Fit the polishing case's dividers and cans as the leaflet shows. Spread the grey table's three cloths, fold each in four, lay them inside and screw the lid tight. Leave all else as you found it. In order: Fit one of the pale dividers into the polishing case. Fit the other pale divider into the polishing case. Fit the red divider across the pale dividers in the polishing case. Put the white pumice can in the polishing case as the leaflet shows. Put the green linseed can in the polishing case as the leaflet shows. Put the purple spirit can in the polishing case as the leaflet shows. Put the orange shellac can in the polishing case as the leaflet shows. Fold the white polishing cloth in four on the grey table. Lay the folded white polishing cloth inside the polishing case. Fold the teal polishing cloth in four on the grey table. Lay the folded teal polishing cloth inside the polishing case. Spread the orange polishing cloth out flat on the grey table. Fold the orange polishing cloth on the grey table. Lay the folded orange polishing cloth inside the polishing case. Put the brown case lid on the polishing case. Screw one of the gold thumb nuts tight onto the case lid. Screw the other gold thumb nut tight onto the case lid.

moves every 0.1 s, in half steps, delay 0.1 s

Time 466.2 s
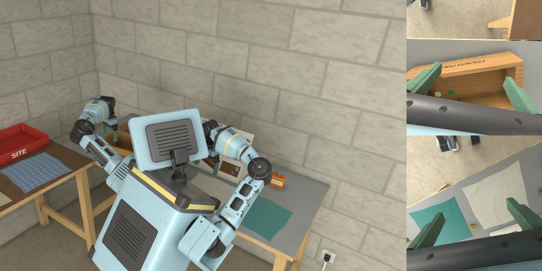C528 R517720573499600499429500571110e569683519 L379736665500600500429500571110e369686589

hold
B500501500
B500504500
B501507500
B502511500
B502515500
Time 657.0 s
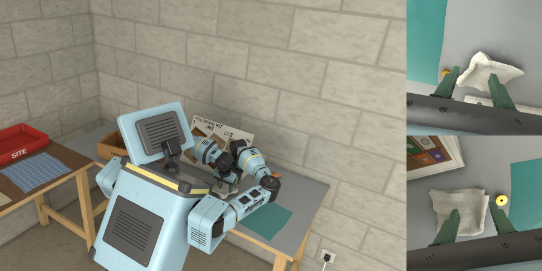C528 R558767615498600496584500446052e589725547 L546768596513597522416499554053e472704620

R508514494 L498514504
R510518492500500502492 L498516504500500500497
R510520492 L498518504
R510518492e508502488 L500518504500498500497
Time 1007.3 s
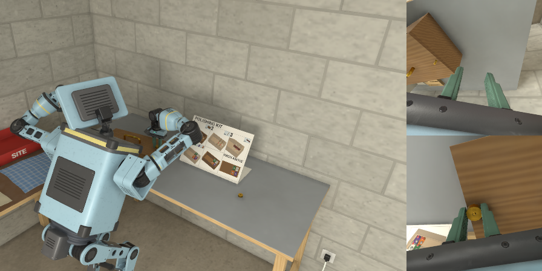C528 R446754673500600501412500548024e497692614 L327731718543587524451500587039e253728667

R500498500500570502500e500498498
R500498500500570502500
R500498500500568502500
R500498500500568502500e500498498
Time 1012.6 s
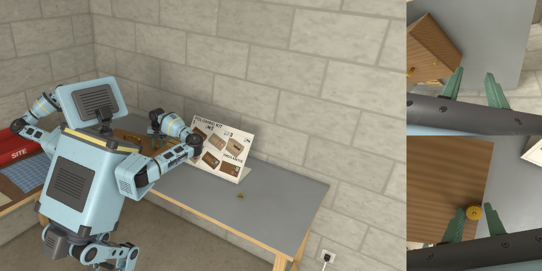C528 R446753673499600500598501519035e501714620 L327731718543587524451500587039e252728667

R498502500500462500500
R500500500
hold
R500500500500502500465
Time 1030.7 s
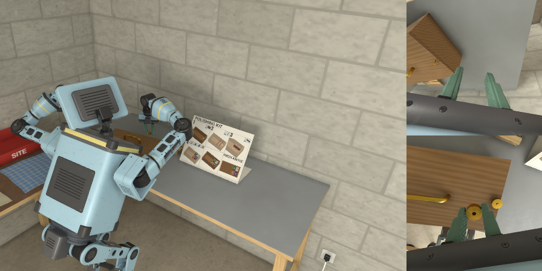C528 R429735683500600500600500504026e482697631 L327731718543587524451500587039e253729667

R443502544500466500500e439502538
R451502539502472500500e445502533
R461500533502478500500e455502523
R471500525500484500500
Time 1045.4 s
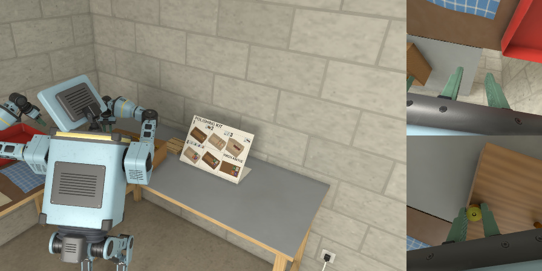C528 R363753706500600499600500493024e435710680 L273731689529587540420500559039e227729612

R500500500502598502500
R500500500502598500500
R500500500500598502500e504488496
R500500500500598502500
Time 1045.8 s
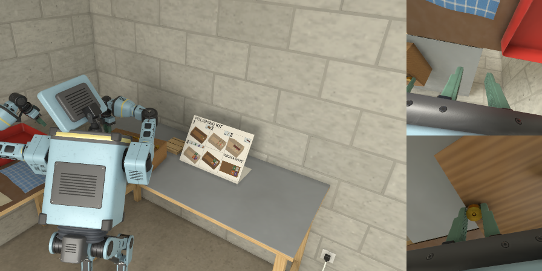C528 R363753706500600500568500427024e435706679 L273731689529587540420500559039e227729612

R500500500500598500500
R500500500500598500500e500482494
R500500500500598500500
R502500500502598500500
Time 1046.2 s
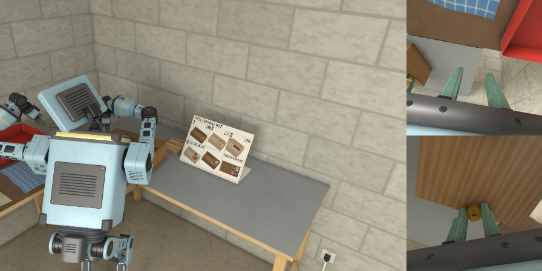C528 R363753706500600500500500400024e435703678 L273731689529587540420500559039e227729612

R502500500502598500500e502484494
R500500500500598500500
R500500500500598500500e498480492
R500500500502598500500
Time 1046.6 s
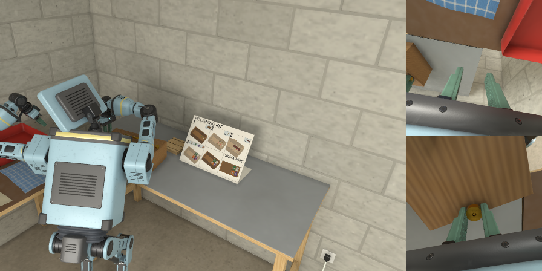C528 R363753706500600499432500427024e434700677 L273731689529587540420500559039e227729612

R500498500502598500500
R500498500502598502500e502482492
R500498500502598502500
R500498500500598500500e496478490
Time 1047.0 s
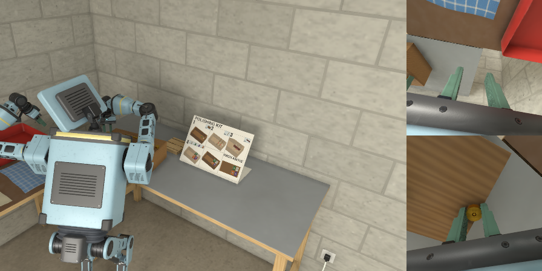C528 R363754706500600500400500492024e434696675 L273731689529587540420500559039e227729612

R500498500500598500500
R500498500500600502500e496476488
R500498500500598502500
R500498500500598500500
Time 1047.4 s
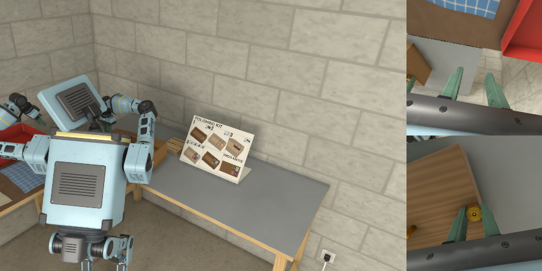C528 R363754706500600499422500562024e433692673 L273731689529587540420500559039e227729612

R500498500500598500500e492478488
R500498500502600500500
R500498500502592500500e492474484
R500498500502556500500
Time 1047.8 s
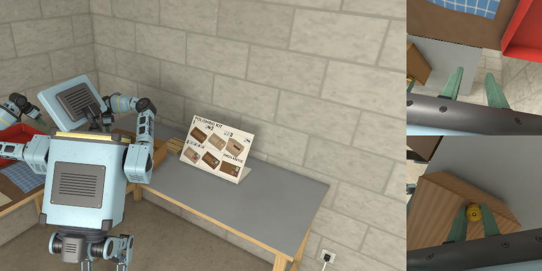C528 R363754706500600499484501599024e431687670 L273731689529587540420500559039e227729612

R500498500502520500500
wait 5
R500496500
hold
hold
R500496500500500500511
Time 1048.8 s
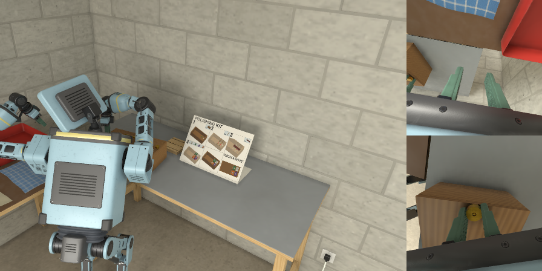C528 R363754706500600499501501600024e430686670 L273731689529587540420500559039e227729612

hold
hold
hold
hold
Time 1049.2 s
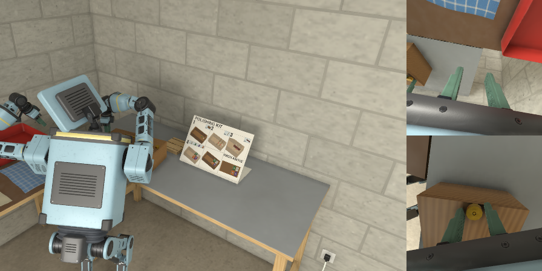C528 R363753706500600499501501600035e430686670 L273731689529587540420500559039e227729612

hold
R500500500500476500500
R500500500500434500500
R502502500500406500500e512520512
R500502500500398500500
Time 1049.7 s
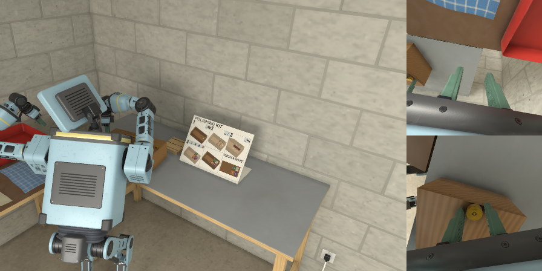C528 R363753706500600500460500592035e432689672 L273731689529587540420500559039e227729612

R500500500500398500500
R500500500500398500500e508520510
R500500500500396498500
R500500500500396498500
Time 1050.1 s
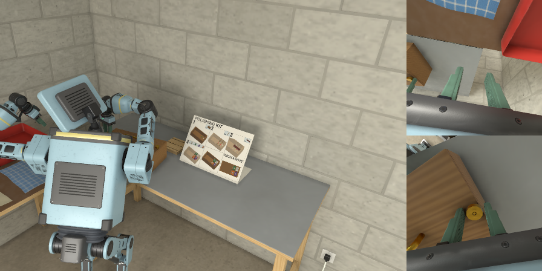C528 R363753706500600500411500546035e433694674 L273731689529587540420500559039e227729612

R500500500500398500500e506518508
R500502500500398500500
R500500500500398500500
R500500500500396498500e502516506
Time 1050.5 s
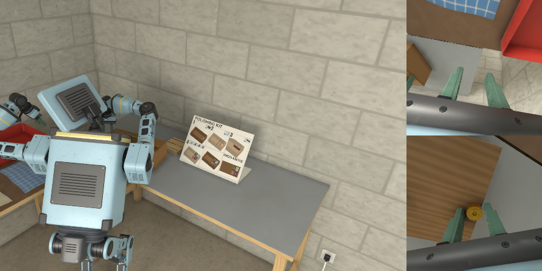C528 R363753706499600500405499469035e435699676 L273731689529587540420500559039e227729612

R500500500500396498500
R500500500500396500500
R500500500500398500500e502516506
R500502500500398498500
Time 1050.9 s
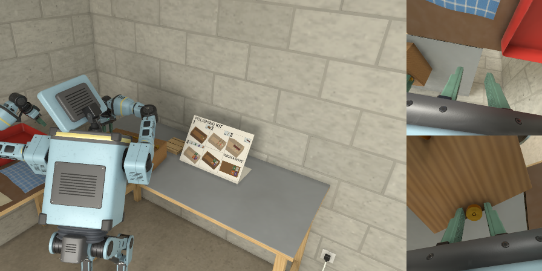C528 R363753706499600500455499411035e435703678 L273731689529587540420500559039e227729612

R500500500500396498500e498510504
R500500500500398500500
R500500500500398500500
R500502500500398498500e498514504
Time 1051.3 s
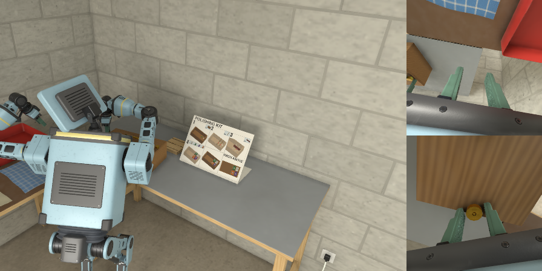C528 R363753706499600500540500408035e435706679 L273731689529587540420500559039e227729612

R500500500500396498500
R500498500500396500500e502508502
R500500500500398500500
R500500500500398500500
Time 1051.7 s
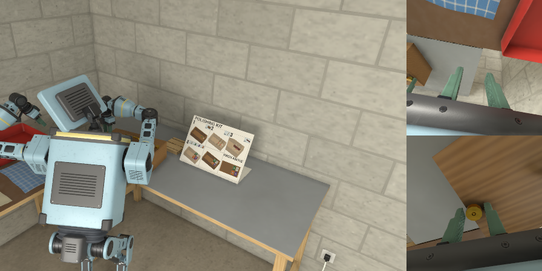C528 R363753706499600500589500454035e435708679 L273731689529587540420500559039e227729612

R498502500500396498500e500514502
R500500500500396498500
R500500500500396500500e502510502
R500500500500396500500
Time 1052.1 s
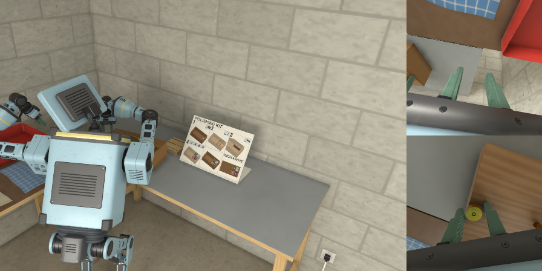C528 R363753706500600500595500531035e435711680 L273731689529587540420500559039e227729612

R500500500500422500500
R500500500500462500500
R500500500
hold
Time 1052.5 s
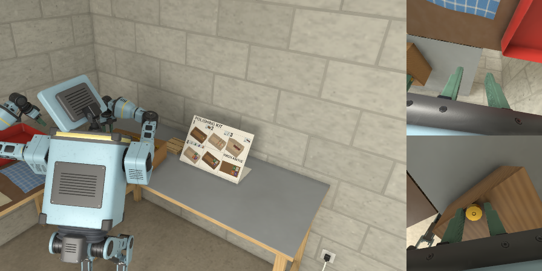C528 R363753706499600500571500570035e435713680 L273731689529587540420500559039e227729612

R500500500500502500465
hold
hold
hold
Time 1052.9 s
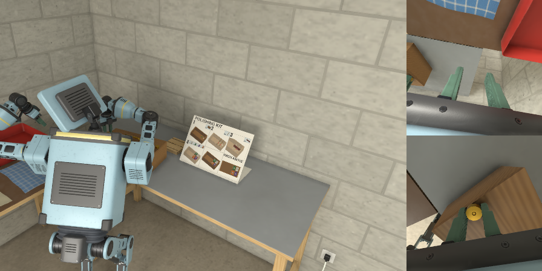C528 R363753706499600500572501570024e435713680 L273731689529587540420500559039e227729612

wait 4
R500502502
hold
hold
R500502502500542500500e500490498
R500502502500586500500
R500502502500602500500
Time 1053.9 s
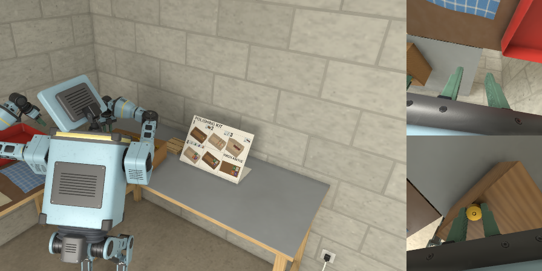C528 R363753706500600500590501544024e435711680 L273731688529587540420500559039e227729612

R500502502500604500500e502486496
R500502502500606500500
R502502502500604502500
R502502502500604502500e504492498
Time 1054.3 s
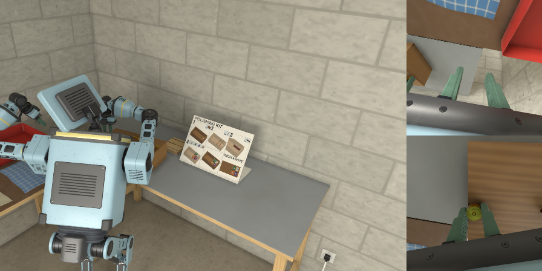C528 R363753706500600500595500468024e435709680 L273731688529587540420500559039e227729612

R502502502500606500500
R502502502500606500500e500486496
R502502502500604500500
R502502502500604502500e502484496
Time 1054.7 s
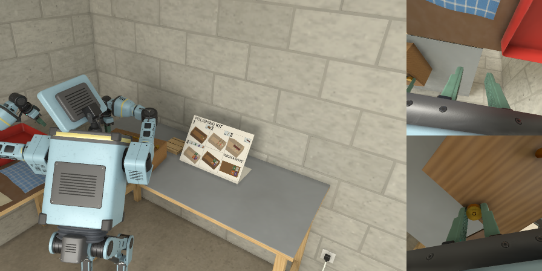C528 R363753706500600499544500410024e435706679 L273731688529587540420500559039e227729612

R502502502502604502500
R502502502502604500500
R502502502500604500500e498482494
R502500500500604500500
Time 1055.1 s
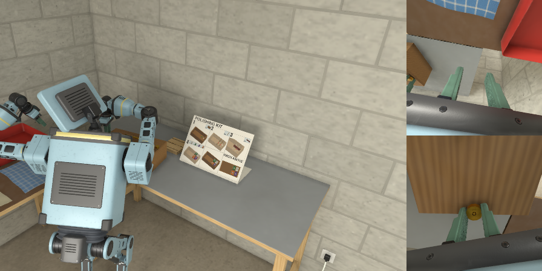C528 R363753706500600500468499405024e435703678 L273731688529587540420500559039e227729612

R502500500500604500500
R502500500500602500500e498482494
R502500500500604500500
R502500500500604500500e498480492
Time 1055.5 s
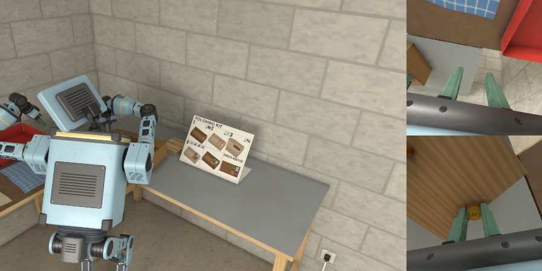C528 R363753706500600499410500456024e434699676 L273731689529587540420500559039e227729612

R502500500502602500500
R502500500502602500500e498478490
R502500500500602500500
R500500500500604500500e496476488
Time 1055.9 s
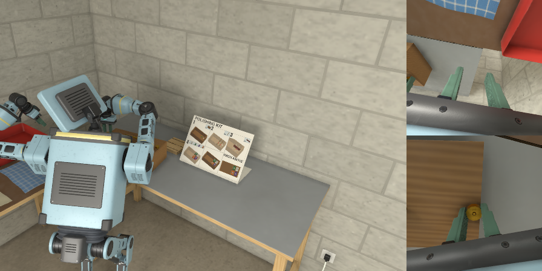C528 R363753706500600499405500532024e434695675 L273731689529587540420500559039e227729612

R500500500500604502500
R500500500502602502500e494476488
R500500500502602500500
R500500500502602500500e492474486
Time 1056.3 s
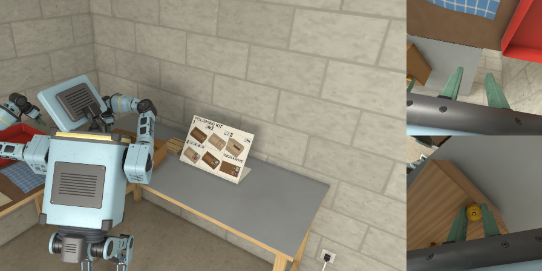C528 R363753706500600499456501590024e432690672 L273731689529587540420500559039e227729612

R500500500502596500500
R500500500500560500500
hold
hold
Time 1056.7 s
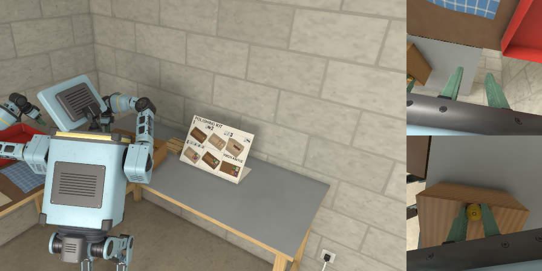C528 R363754706500600499501501600024e431687671 L273731689529587540420500559039e227729612

R500500500502500500500
hold
hold
R500500500500500500511
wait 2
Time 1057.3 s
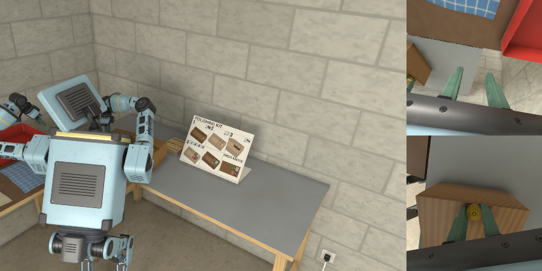C528 R363754706500600499501501600035e431687671 L273731689529587540420500559039e227729612

hold
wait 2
R500500500500492500500
R500500500500456500500e504506502
R500500500500418500500
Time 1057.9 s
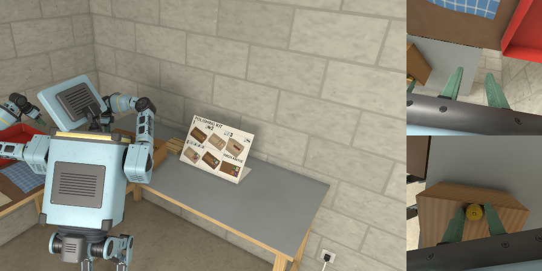C528 R363753706500600499494501600035e431688671 L273731689529587540420500559039e227729612

R500500500500400500500
R500500502500398500500e510522512
R500500500500398500500
R500500500500396500500e506520510
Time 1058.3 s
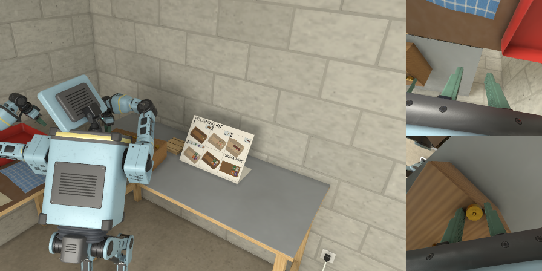C528 R363753706500600500428500570035e433693674 L273731689529587540420500559039e227729612

R500502500500396500500
R500500500500396498500
R500500500500396498500e502518508
R500500500500398500500
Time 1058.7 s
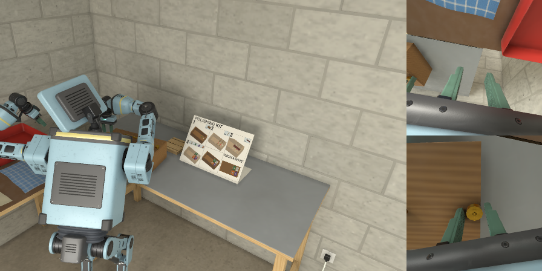C528 R363753706500600500400500498035e434698676 L273731689529587540420500559039e227729612

R500500500500398500500e504516506
R500502500500396500500
R500500500500396498500
R500500500500398498500e500512504
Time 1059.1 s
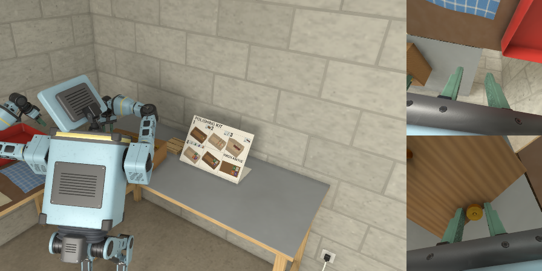C528 R363753706499600500431499428035e435702677 L273731689529587540420500559039e227729612

R500500500500398500500
R500500500500398500500
R500502500500396498500e500514504
R500500502500396498500
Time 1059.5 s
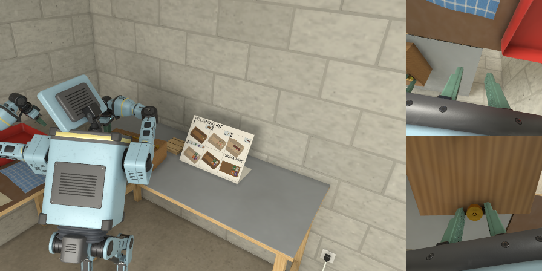C528 R363754706500600500501500400035e435705678 L273731689529587540420500559039e227729612

R498500500500396500500
R500500500500396500500e500512504
R500500500500398500500
R500500500500398500500
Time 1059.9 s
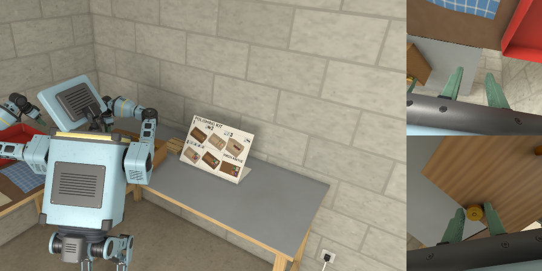C528 R363753706500600500572500431035e435708679 L273731689529587540420500559039e227729612

R500502500500398498500e498510502
R500500500500396498500
R500500500500396500500e498504502
R500500500500396500500
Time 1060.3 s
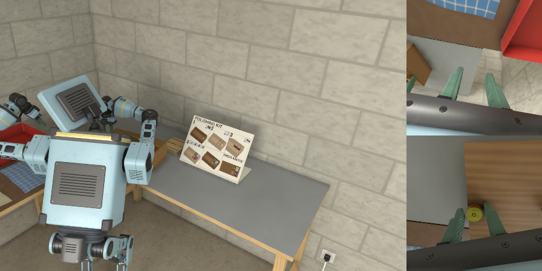C528 R363753706500600500600500502035e435710680 L273731689529587540420500559039e227729612

R500500500500398500500
R500500498500404500500
R500500500500440500500
R500500500500480500500
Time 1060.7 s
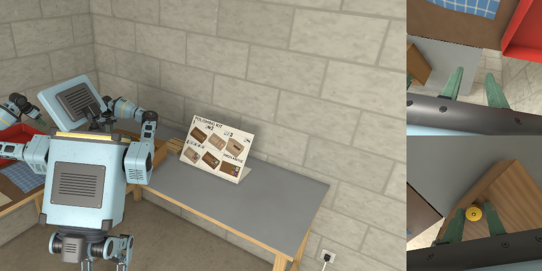C528 R363753706499600500574501567035e435713680 L273731689529587540420500559039e227729612

hold
R500500500500500500465
hold
hold
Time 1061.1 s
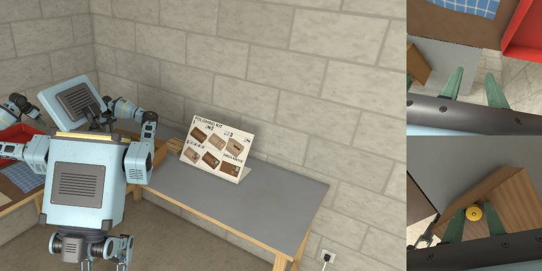C528 R363753706499600500571501570024e435713680 L273731689529587540420500559039e227729612

hold
hold
hold
R500500500500544500500e498486498
R502500500500588500500
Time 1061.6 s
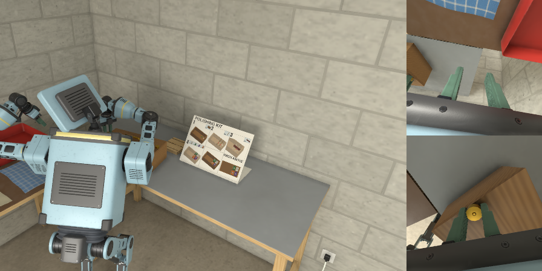C528 R363753706499600500585501552024e435712680 L273731689529587540420500559039e227729612

R502500500500602500500
R502500500500602500500e502492498
R500500500500602500500
R500500500500604500500e500484496
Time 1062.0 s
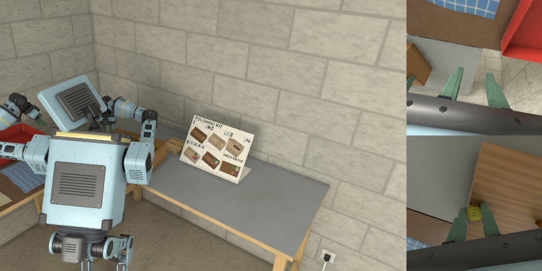C528 R363753706500600500599500487024e435710680 L273731689529587540420500559039e227729612

R500500500500604500500
R502500500500604500500
R502500500500604502500e502490498
R500500500502604502500
